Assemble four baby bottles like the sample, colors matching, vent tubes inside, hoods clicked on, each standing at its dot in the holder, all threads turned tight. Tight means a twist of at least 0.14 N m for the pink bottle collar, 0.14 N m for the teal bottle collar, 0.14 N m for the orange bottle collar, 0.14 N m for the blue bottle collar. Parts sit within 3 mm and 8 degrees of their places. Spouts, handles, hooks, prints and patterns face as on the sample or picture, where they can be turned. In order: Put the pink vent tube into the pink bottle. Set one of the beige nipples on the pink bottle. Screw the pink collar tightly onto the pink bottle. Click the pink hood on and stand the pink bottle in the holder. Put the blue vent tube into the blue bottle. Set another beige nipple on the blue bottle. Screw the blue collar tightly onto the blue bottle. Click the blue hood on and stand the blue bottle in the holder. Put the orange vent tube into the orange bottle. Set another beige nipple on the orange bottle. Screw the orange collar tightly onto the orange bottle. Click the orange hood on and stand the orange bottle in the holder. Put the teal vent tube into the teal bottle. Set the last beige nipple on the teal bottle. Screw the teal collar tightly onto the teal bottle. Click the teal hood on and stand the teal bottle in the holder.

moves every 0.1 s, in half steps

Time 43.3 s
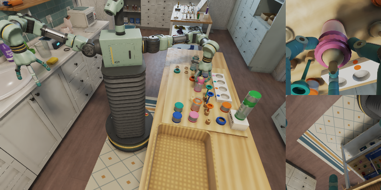C543 R354621416500600500599500511142t500418647i571541647m429541647e329574480 L604668470500600500521500598051t500532646i529483646m470484646e601618540

L501510501500644500500e497484506
L501510501500650500500e499480499
L501510501501652501500e499478504
L500510500501652501500e500478497
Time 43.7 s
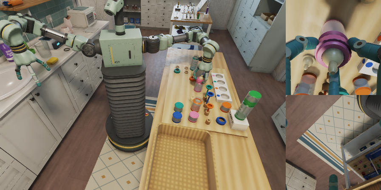C543 R354621416500600500599500511142t500418647i571541647m429541647e329574480 L604668470500600500586500550051t500532646i529483646m470484646e600615540

L500510500500652500500e499478499
L499510501500652500500e499478499
L499510501500654500500e497476503
L499510501500654500500e497478503
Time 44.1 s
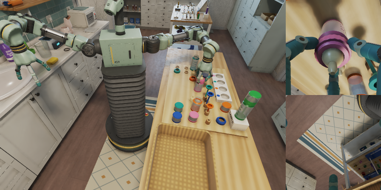C543 R354621416500600500599500511142t500418647i571541647m429541647e329574480 L604668470500600500595500468051t500533646i529483646m471484646e600612540

L499510501500654500500e497480503
L499510501500652500500e499484499
L499510501500652500500m527513488
L499510501501652499500
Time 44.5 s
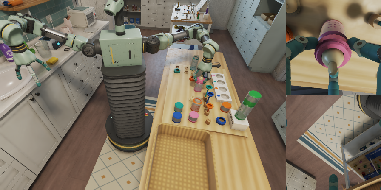C543 R354621416500600500599500511142t500418647i571541647m429541647e329574480 L604668470500600499538500407051t500532646i529483646m471484646e600608540

L500510503501652499500
L499510504501652499500e497480500
L499510504501652501500e497482500
L500510503501654501500e499486499
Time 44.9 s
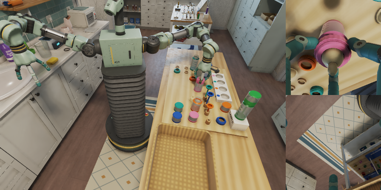C543 R354621416500600500599500511142t500418647i571541647m429541647e329574480 L604668470500600500455500411051t500532646i529483646m471483646e599605540

L500510503501652501500e499484496
L500510503500652500500e497480497
L500510503500652500500e497480497
L500510503500654500500e496476499
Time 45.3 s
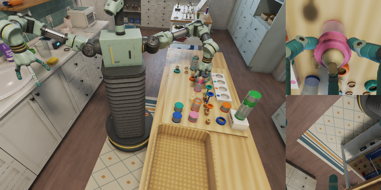C543 R354621416500600500599500511142t500418647i571541647m429541647e329574480 L603668470500600500403500475051t500532646i529483646m471483646e599601540

L500510503500654500500e497482497
L500510503500652500500e496478499
L500510503500652500500e497482497
L500510503500626500500e497484497
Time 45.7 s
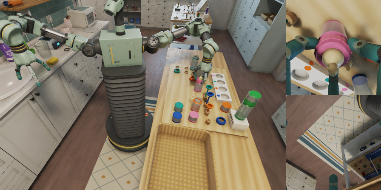C543 R354621416500600500599500511142t500418647i571541647m429541647e329574480 L603668470500600500412500547051t500532646i529483646m471483646e598598539

L500510503500582500500
hold
hold
hold
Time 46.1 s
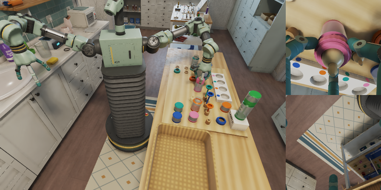C543 R354621416500600500599500511142t500418647i571541647m429541647e329574480 L603668470500600500434500575051t500532646i529483646m471483646e598597539

hold
L500508503t500485495i480512492m521510492
L500506503t500495498i493504498m508504498
L500504503t500501500i501500500m499500500
L501502501t500502500i501499500m498499500
L501502501501498501500t500503500i502499500m497499500
L501500501500492500500t500504500i503498500m497498500
L499500501500472500500t500510500i508495500m493496500
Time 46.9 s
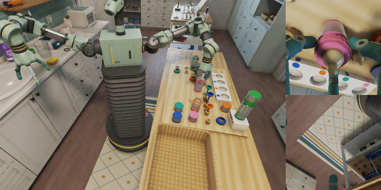C543 R354621416500600500599500511142t500418647i571541647m429541647e329574480 L604668470500600500433500575058t500536646i532481646m467482646e598597539

L499500501500444500500i507496500
L499500501500410500500i505498500m495497500e503514503
L499502501500384500500
L500502500500368500500
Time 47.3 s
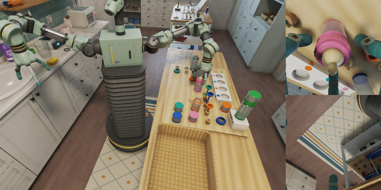C543 R354621416500600500599500511142t500418647i571541647m429541647e329574480 L603668470500600500413500549072t500544646i539478646m462478646e598598539

L499502501500362500500e503520503
L499502501500360500500
L500502500500358500500
L500502500500358500500e504520501
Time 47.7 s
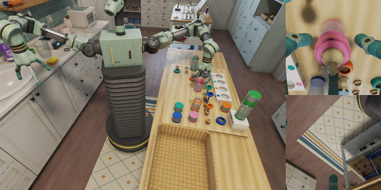C543 R354621416500600500599500511142t500418647i571541647m429541647e329574480 L603668470500600500407500465073t500545646i539478646m461478646e599601540

L501502501500358500500
L501502501500358500500
L500502503500366500500e503522503
L499502501500402500500
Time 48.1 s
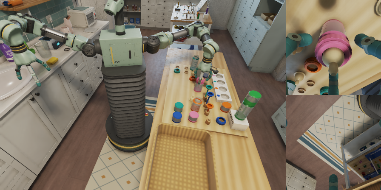C543 R354621416500600500599500511142t500418647i571541647m429541647e329574480 L604668470500600500460500408073t500545646i539478646m461478646e599604540

hold
hold
hold
hold
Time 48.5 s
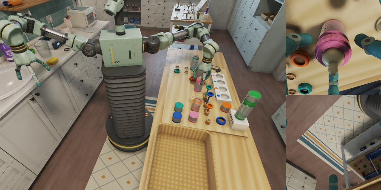C543 R354621416500600500599500511142t500418647i571541647m429541647e329574480 L604668470500600500483500402073t500545646i539478646m461478646e600606540

hold
Lt500492500i493504500m507504500
Lt500489500i490506500m510506500
Lt500489500i490506500m510506500
Lt500489500i490506500m510506500
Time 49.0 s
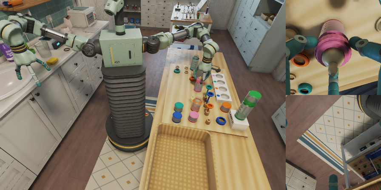C543 R354621416500600500599500511142t500418647i571541647m429541647e329574480 L604668470500600500482500402055t500535646i531482647m469483647e600606540

Lt500493498i490506497m510505497
Lt500482493i475514489m524514489
Lt500471486i463521477m537521477
Lt500470486i462521477m537521477
L500504500i463521477
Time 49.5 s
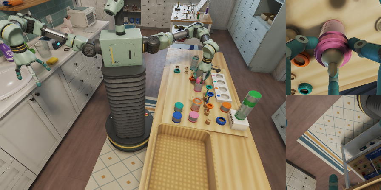C543 R354621416500600500599500511142t500418647i571541647m429541647e329574480 L604668470500600500482500402050t500533645i530483646m471484646e600606540

L500510500
L501516501500506500500
L500520503500520500500
L500522503500544500500
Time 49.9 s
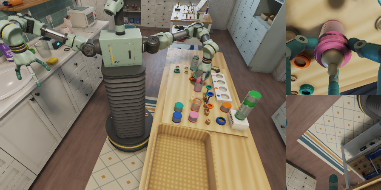C543 R353621416500600500599500511142t500418647i571541647m429541647e329574480 L603669470500600500477500403050t500532645i529483646m471484646e600606540

L500520503500570500500
L500520503500592500500
L500520503501604501500e499488499
L500520503501610501500e500494497
